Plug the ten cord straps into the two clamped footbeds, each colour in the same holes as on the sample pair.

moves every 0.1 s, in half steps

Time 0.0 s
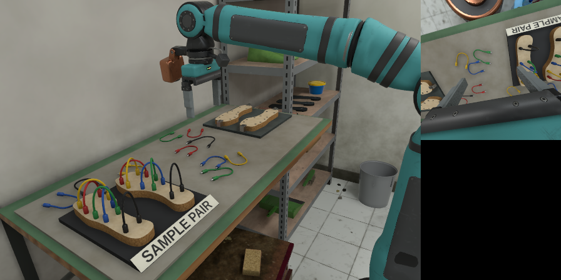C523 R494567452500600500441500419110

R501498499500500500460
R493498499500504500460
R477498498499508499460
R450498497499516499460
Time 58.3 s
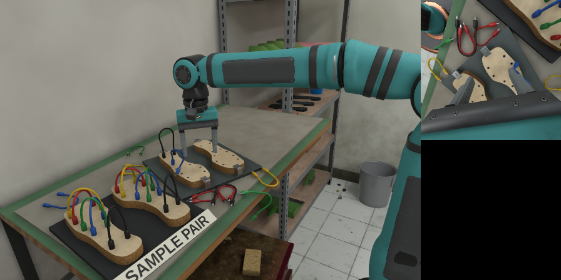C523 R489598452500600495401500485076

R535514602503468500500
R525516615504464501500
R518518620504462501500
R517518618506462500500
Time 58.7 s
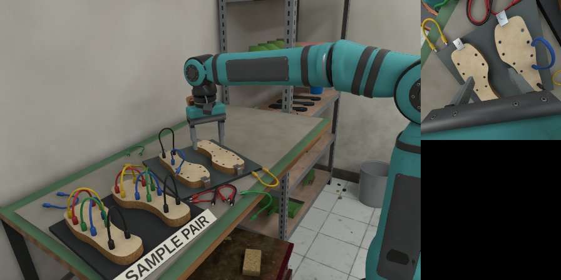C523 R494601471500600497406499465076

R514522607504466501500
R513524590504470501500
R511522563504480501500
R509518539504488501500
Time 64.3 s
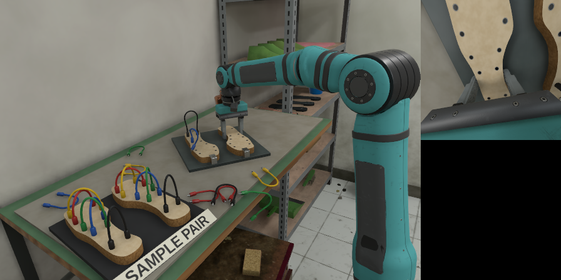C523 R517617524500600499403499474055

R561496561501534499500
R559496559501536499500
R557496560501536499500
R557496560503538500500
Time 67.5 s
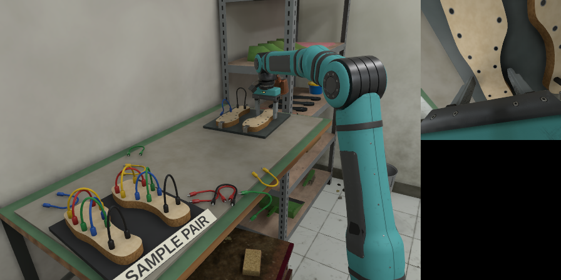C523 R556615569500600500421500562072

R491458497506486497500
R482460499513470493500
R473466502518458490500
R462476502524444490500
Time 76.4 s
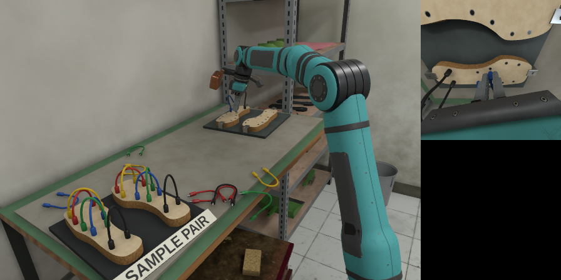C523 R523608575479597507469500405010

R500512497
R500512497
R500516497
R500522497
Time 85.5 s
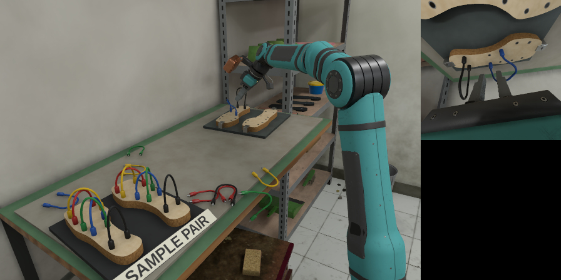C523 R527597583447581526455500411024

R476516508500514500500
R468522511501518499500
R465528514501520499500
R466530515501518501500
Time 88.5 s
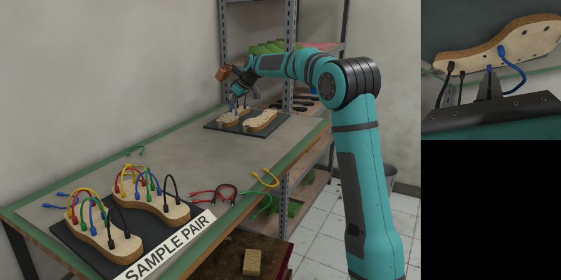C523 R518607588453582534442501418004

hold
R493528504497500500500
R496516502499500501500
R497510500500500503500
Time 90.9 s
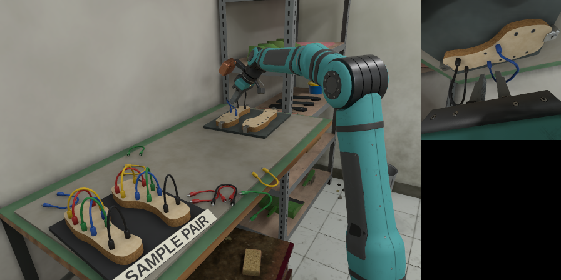C523 R522599584453581534441500419022

R528458430494522492500
R521474406490536487500
R513490385486548486500
R508502370484556485500
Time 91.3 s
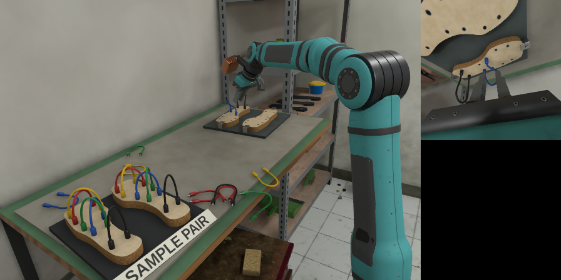C523 R525596567467586538425500434022

R508508361481560485500
R507510357478562485500
R505510356476562488500
R502510353474564489500
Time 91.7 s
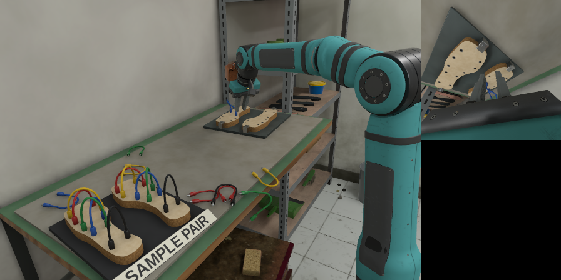C523 R526598543487593534406500466022

R501510351474564492500
R501510351474562495500
R498510352473562496500
R498508352472562501500
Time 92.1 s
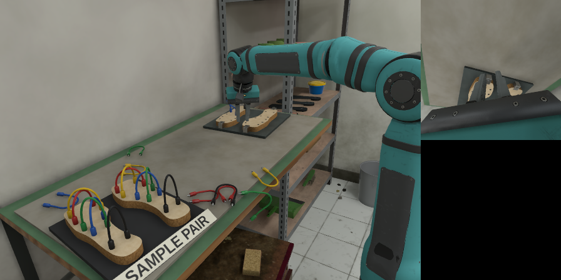C523 R526600517501598522400500504022

R495510349472562503500
R495508349472562506500
R494508350473562508500
R491510350473562511500
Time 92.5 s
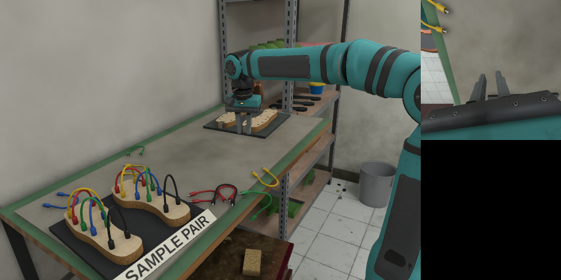C523 R524602491502600506409499541022

R491510350473562513500
R491508350476562516500
R490508352476562519500
R488508353478562520500
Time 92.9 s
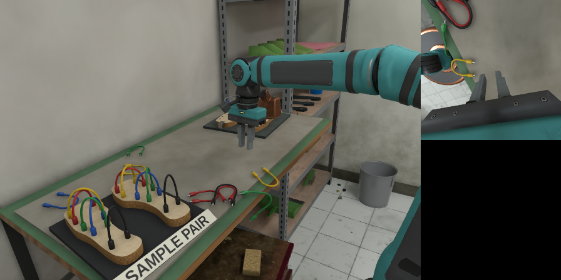C523 R523604465492599493431499572022

R487508355481562523500
R485506356484562523500
R486508365486558523500
R487512377489554523500
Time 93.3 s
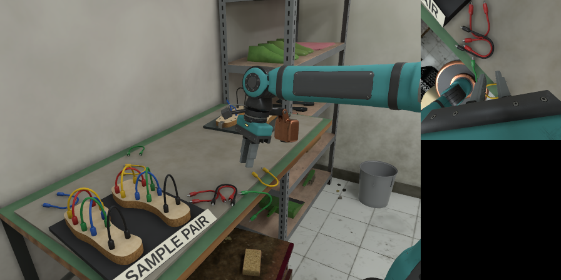C523 R520606441476597491462499592022

R488516403492542520500
R493518432493530516500
R493516461496516510500
R497510480497508506500
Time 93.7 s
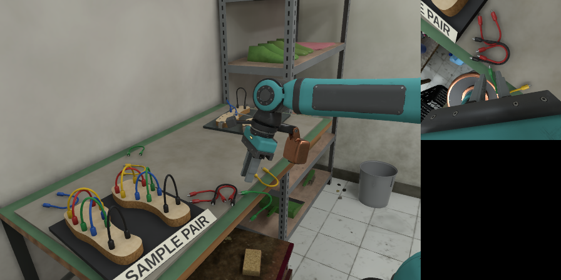C523 R519610430467594493479499598022

hold
hold
R500500500
hold
hold
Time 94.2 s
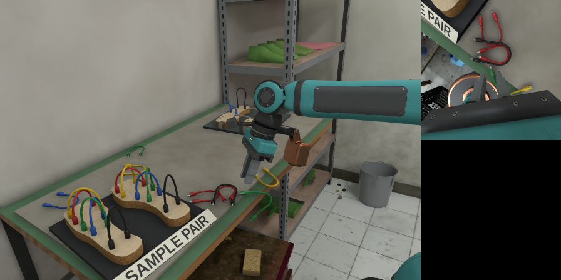C523 R518610429466594493479500598022

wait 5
R501500501
hold
hold
hold
R501508499
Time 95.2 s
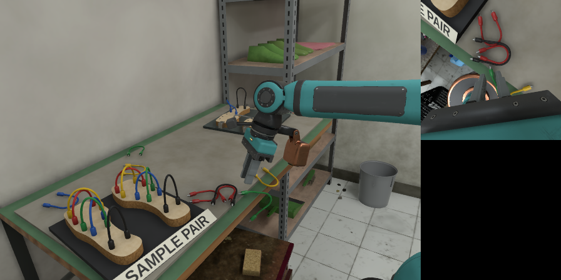C523 R518610430466594493479500598022

R500522500500498500500
R500538500
R500546500
R500542500500498500500
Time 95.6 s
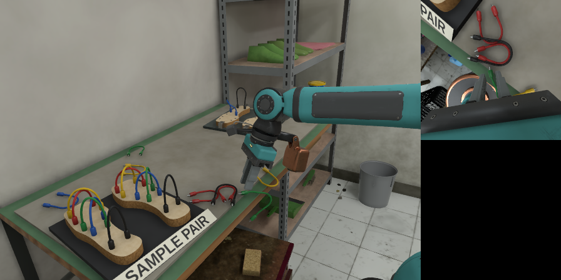C523 R518616430466594493478500598022

R501534499
R500520500
R503512500
hold
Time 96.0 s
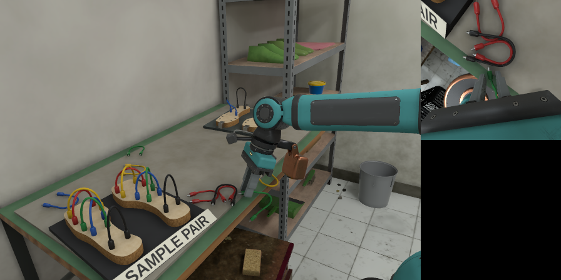C523 R518621430466594492478500597022

hold
R501502499500500500478
hold
R501502499
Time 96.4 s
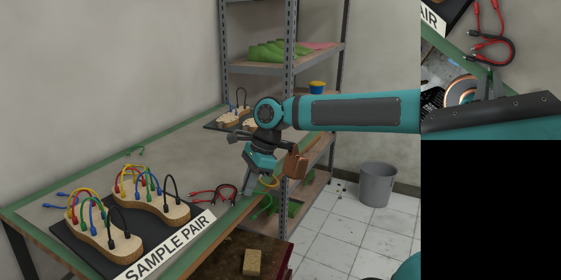C523 R518621430466594493478499597010

hold
hold
R504498496
R510494493
R517490485
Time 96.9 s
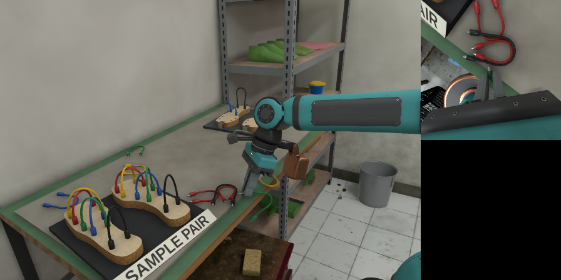C523 R519620430466594493478500597010

R525484480
R535484472
R543484466
R547484462
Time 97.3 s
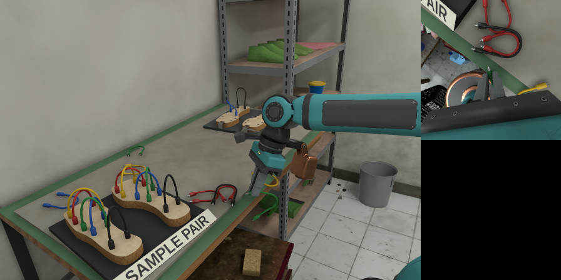C523 R524618425466594493478500597010

R546480461
R539468468
R531454474
R518436484
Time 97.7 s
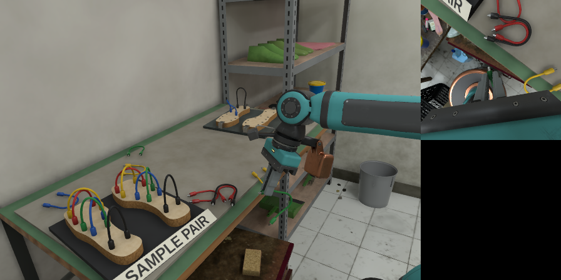C523 R531613419466594493478500597010

R510422493
R504410498
R500408503499500499500
R496412510501498496500
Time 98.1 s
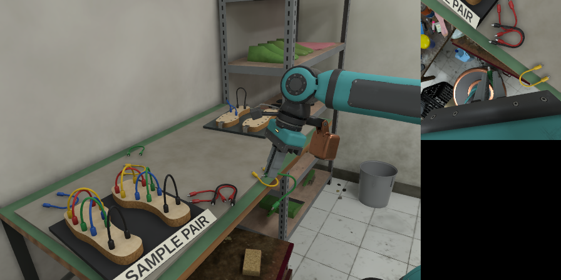C523 R532599418467594493478500597010

R492422526503496491500
R486436550504492484500
R479452574505488477500
R475470595508484472500
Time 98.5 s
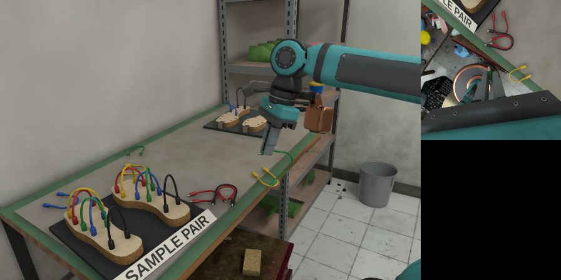C523 R530587426475597493473500596010

R474482611511482469500
R479490624513480466500
R483494631515480464500
R487500635516478463500
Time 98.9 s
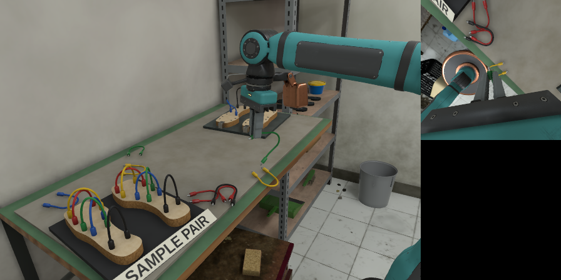C523 R527584446495600498462500593010

R490502637518478464500
R493504640520478464500
R492502642522478466500
R492502642523480464500
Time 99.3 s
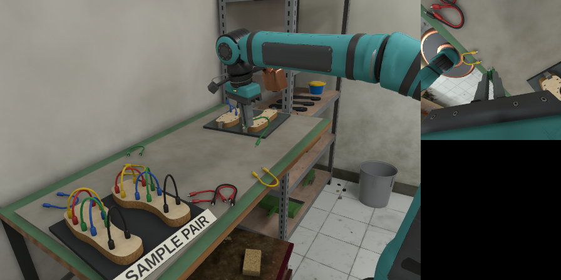C523 R525585471516598509450500587010

R492502642525480465500
R490502643526478467500
R490500643526478470500
R490498643526478470500
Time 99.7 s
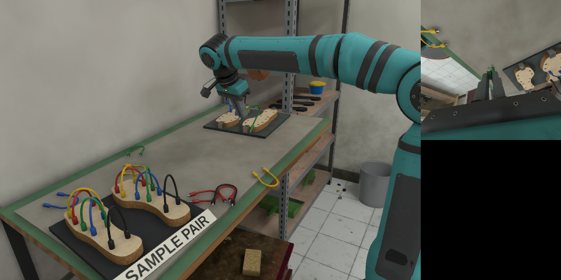C523 R523585496533591525440500580010

R489498642528478468500
R488498640529478470500
R487498635529478472500
R488496616526480478500
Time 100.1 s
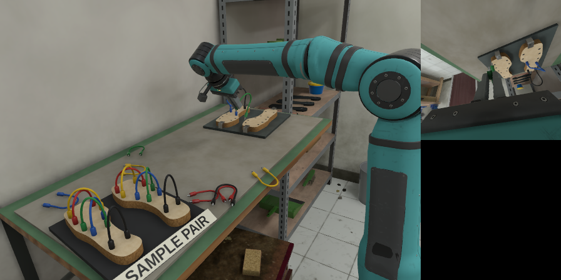C523 R522586521545579543430501571010

R491496591522484483500
R494496558515490490500
R498496531508494494500
hold
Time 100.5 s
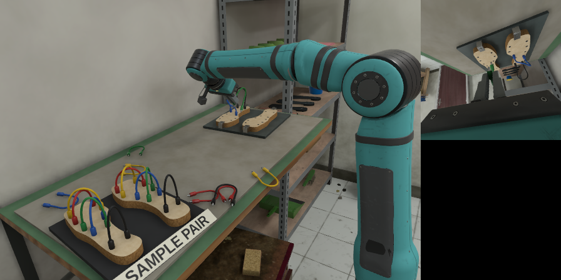C523 R520586534547570553425500566010

R500498503
hold
hold
hold
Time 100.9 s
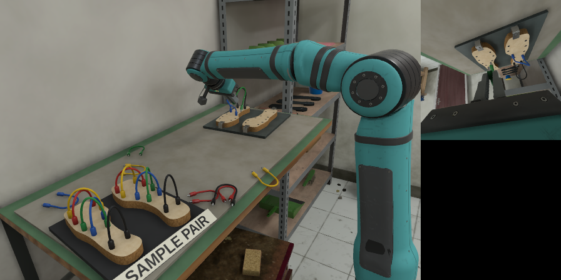C523 R520586535547570554425500566010

hold
hold
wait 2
R501496496
hold
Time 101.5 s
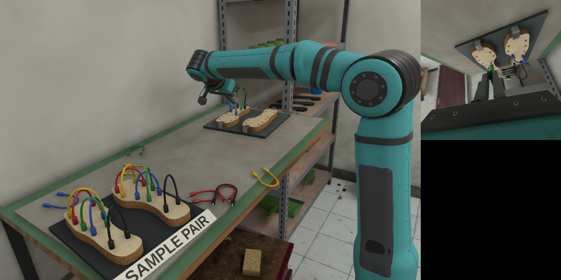C523 R520586534547570554425500566010

hold
hold
R495496511501504499500
R485492527503508500500
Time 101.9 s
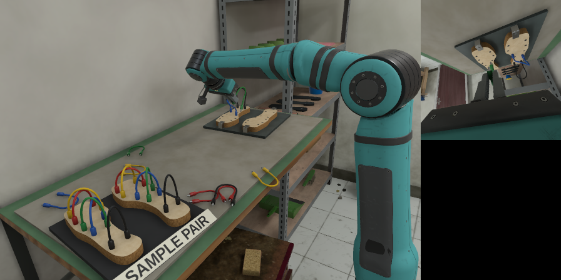C523 R520585535548569553426500567010

R473488552500514500500
R462484569500520500500
R457482580500524500500
R452482587501526499500
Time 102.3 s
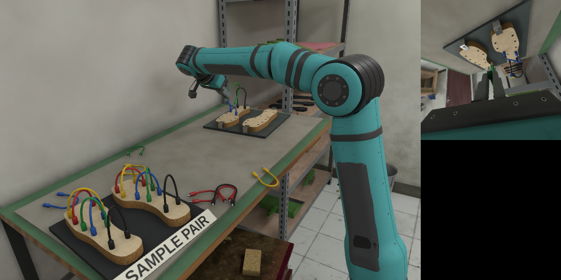C523 R513583548554570547434500575010

R452480587501526499500
R452480587501526499500
R454480586503526500500
R457480586503524500500
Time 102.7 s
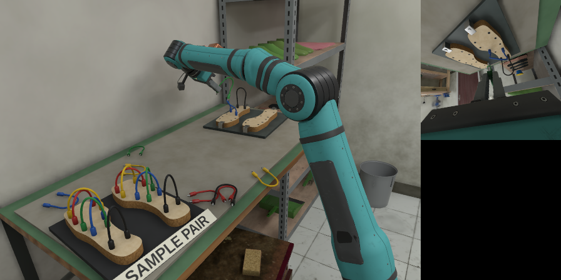C523 R505580564561570538447500585010

R474484580500522500500
R494488569500516500500
R522496555501510499500
R542502540501506499500
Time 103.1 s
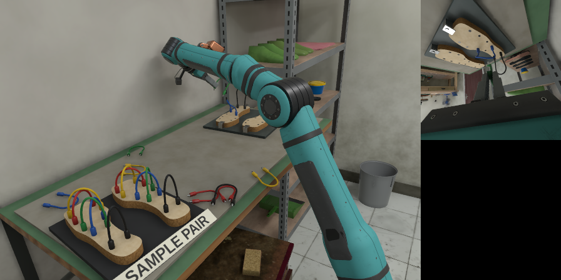C523 R505579576564570532455500589010

R544518526
R534536516
R520552508
R510560501
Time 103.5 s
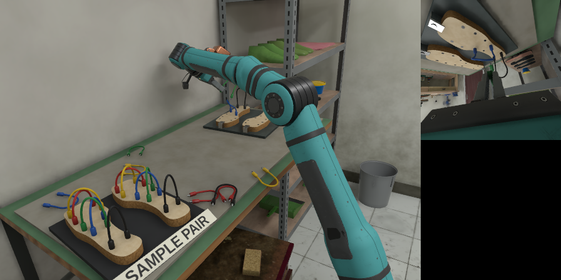C523 R510586579565569532456500590010

R506562500
R506560500
R511552503
R516544504
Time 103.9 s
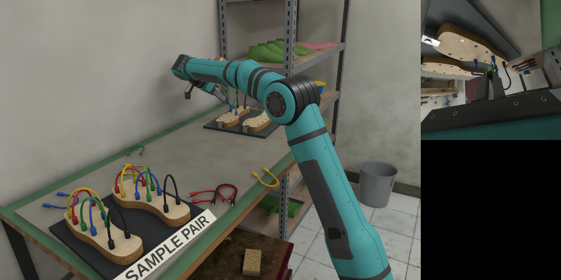C523 R512597580565569532456500590010

R517534505
R516526504
R511516503
R507508501
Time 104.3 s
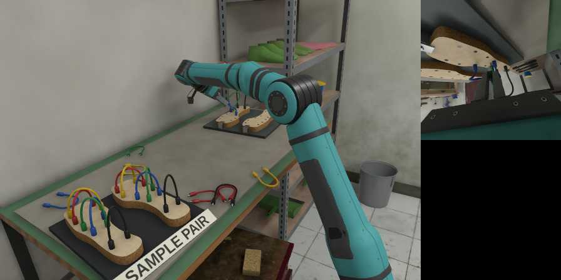C523 R514601581565569532456500590010

hold
hold
hold
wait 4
R506516500500498500508
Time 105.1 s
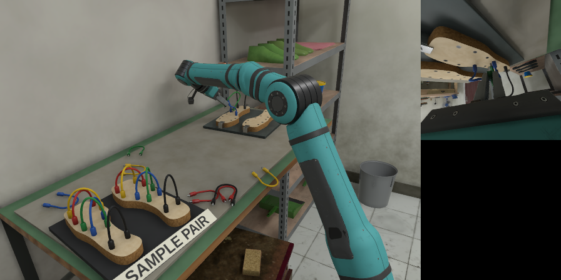C523 R514602581565569532456500590010

R510534501
R513538501
R510528501
R510516501
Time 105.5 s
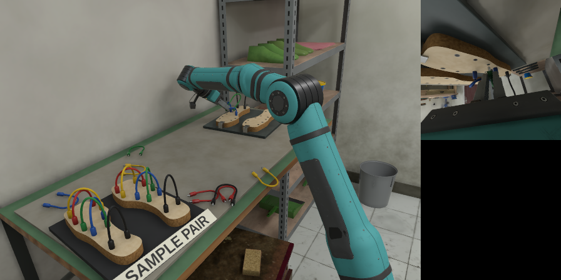C523 R515608582565569532455500589011

R507508501
R506506500
hold
R498502496
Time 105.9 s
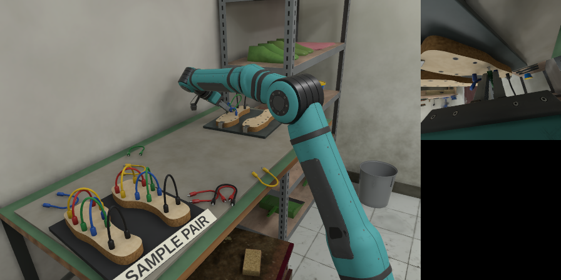C523 R516609582564569532455500589011

R493502493
R488502492
R488500492
R488500492500500503508
